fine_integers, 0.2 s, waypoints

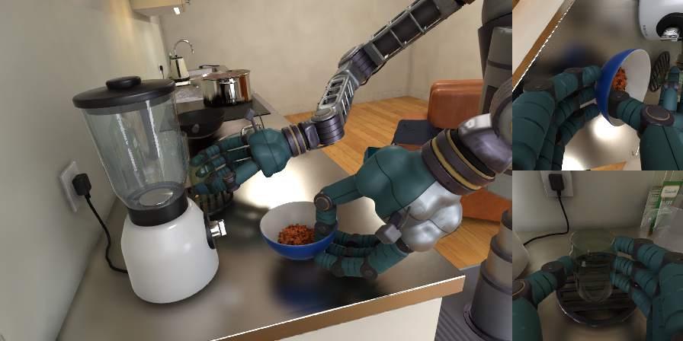R 917 -146 78, 96 -7 -26, -7 -100 0, 66, tips 0 -54 232, 37 37 234, 0 41 235, -37 41 235. L 708 187 58, 48 -48 -74, 50 -54 68, 0, tips 0 13 230, 37 -6 233, 0 -14 234, -37 -8 234. Camera 895 625 434, -14 -90 -42, -97 20 -11
91693,-14627,7781,24622,-887,18858,6632,0,-5373,23165,3685,3727,23421,0,4089,23479,-3685,4086,23467,70772,18713,5817,22598,9013,3760,0,0,1342,23037,3685,-590,23315,0,-1391,23386,-3685,-758,23363

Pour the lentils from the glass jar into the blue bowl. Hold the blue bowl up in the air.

91694,-14618,7792,24613,-895,18880,6839,0,-5473,23165,3685,3861,23415,0,4289,23479,-3685,4286,23467,70713,18788,5046,22524,9080,3885,0,0,-151,22288,3685,-388,23276,0,804,22311,-3685,-602,23290
